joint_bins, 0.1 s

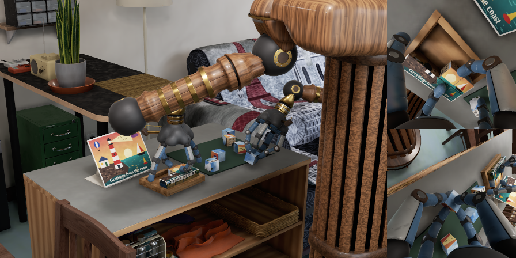R joints 61 49 -104 120 71 -67 25, 487 15 66, -7 64 -76, 85 43 29, 36, tips 0 -28 179, 21 0 176, 0 27 179, -19 0 175. L joints 77 70 -108 123 63 -86 -112, 508 349 49, 0 0 -100, 95 31 0, 42, tips 0 30 163, 121 0 174, 0 -31 163, -121 0 175. Torso joints 425. Base. Camera -1192 1175 857, 84 -44 -33, -47 -88 0

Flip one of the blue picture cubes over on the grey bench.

126 133 126 128 130 132 94 27 128 128 128 128 128 128 128 127 128 129 128 128 128 128 128 128 128 128 128 59 128 128 128 130 128 127 128 128 128 125 128 125 128 128 128 128
